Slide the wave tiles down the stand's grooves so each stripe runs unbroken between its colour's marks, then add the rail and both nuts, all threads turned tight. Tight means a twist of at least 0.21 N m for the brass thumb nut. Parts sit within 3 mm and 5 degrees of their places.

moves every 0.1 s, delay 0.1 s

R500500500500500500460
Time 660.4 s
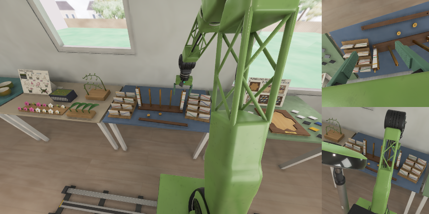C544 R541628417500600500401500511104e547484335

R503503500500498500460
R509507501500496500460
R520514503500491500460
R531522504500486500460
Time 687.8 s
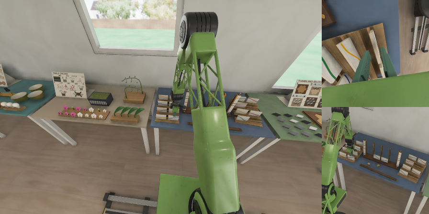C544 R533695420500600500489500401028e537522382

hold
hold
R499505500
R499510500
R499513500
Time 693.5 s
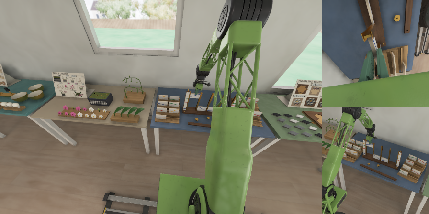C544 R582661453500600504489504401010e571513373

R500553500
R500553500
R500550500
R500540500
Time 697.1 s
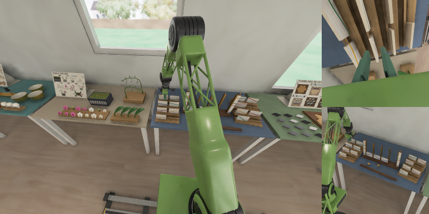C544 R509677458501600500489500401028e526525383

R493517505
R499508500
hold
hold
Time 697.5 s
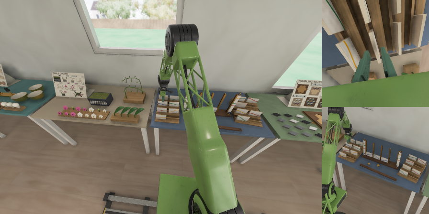C544 R506684460500600500489500401028e523532388

hold
hold
R500505500
R500510500
R500514500
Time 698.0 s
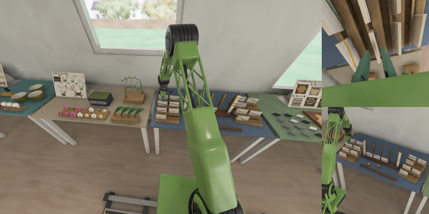C544 R506684460500600500489500401028e523532388

R501513500
R501511500
R500507500
R500503500
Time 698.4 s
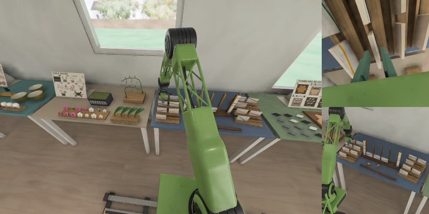C544 R506690460500600500489500401028e522535391

hold
R500500500500500500479
hold
hold
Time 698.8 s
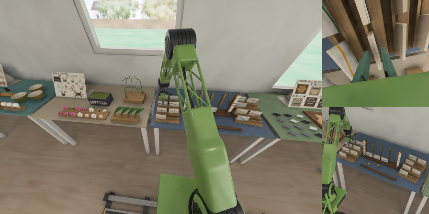C544 R506691460500600500489500401028e522536391

hold
hold
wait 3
R500494500
R500487500
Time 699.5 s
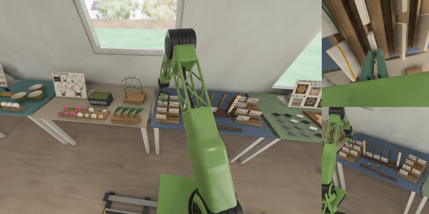C544 R506690460500600500489500401010e522536391

R500477500
R500470501
R503461502
R508453504
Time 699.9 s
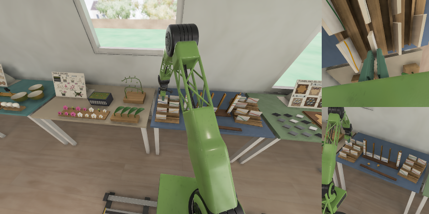C544 R506682460500600500489500401010e523530387

R516452505
R522454506
R527457505
R530458505
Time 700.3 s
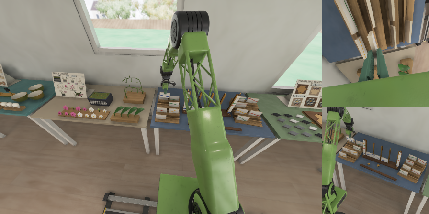C544 R513662462500600500489500401010e529520379

R533459506
R533461506
R532463505
R529466505
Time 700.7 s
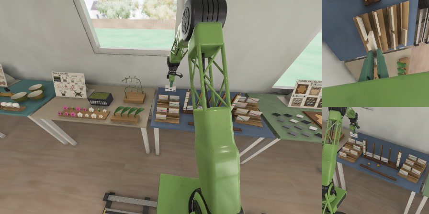C544 R526644465500600500489500401010e538512373

R521475504
R513485503
R506494501
hold
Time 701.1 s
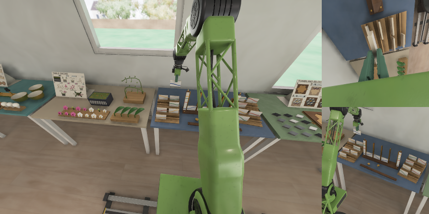C544 R536633467500600500489500401010e544508369

hold
hold
R500499500 B500499500
B500495500
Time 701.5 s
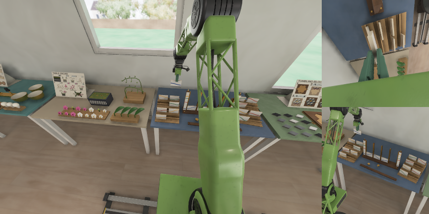C544 R536632467500600500489500401010e544508369

B500487500
B500477500
B500468500
B500460500
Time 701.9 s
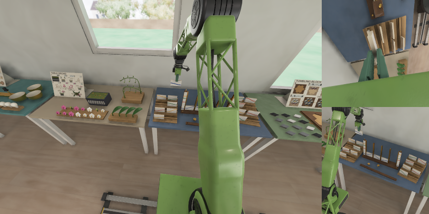C544 R536632467500600500489500401010e542508369

B500453501
B500447501
B500442500
B501438500
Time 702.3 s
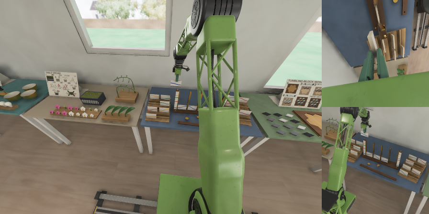C544 R536632467500600500489500401010e541508369

B501436501
B500435501
B500436500
B500438500
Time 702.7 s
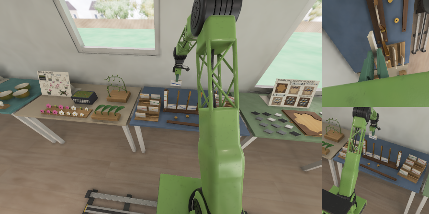C544 R536632467500600500489500401010e541508369

B500441501
B500445501
B500451500
B500458500
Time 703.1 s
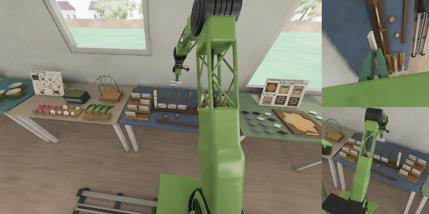C544 R536632467500600500489500401010e541508369

B500465500
B500474500
B500483500
B500492500
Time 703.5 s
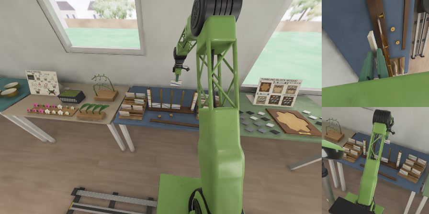C544 R536632467500600500489500401010e543508369

hold
hold
hold
hold
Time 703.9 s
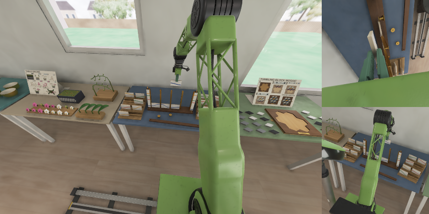C544 R536632467500600500489500401010e544508369

R506498497
R513495494
R525492489
R535491484
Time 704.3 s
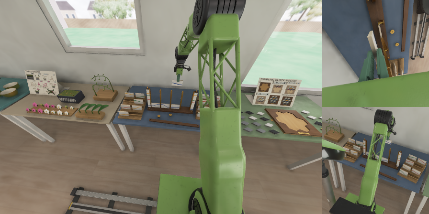C544 R540631465500600500489500401010e546506368

R543493481
R545498480
R540510482
R532519486
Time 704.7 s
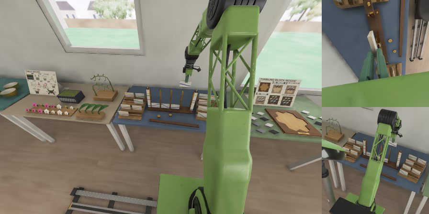C544 R558629457500600500489500401010e555501362

R519520492
R508515496
R501508499
R500503500
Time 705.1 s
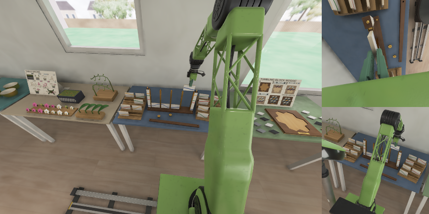C544 R565637454500600500489500401010e560502363

hold
hold
R501503501
R502506502
R502508502
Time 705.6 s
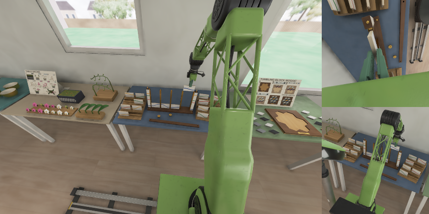C544 R566638454500600500489500401010e560503364

R501509500
R500514500
R500522500
R500535500
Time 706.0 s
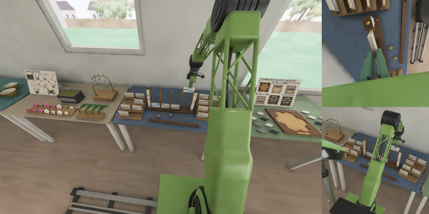C544 R566643454500600500489500401010e560505366

R500545500501500499500
R500551502505500499500
R500552501508500499500
R500553501507500500500
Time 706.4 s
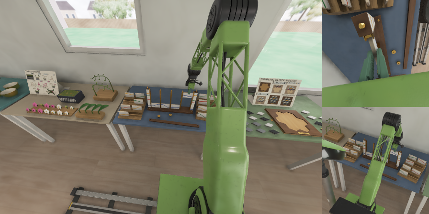C544 R566661454501600503489503401010e561513374

R500553501
R501552501
R500550500
R500540500
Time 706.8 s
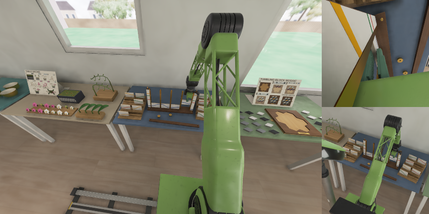C544 R566684455501600509489509401011e562524385

R500529500
R500518500
R500511501500500499517
R500505501
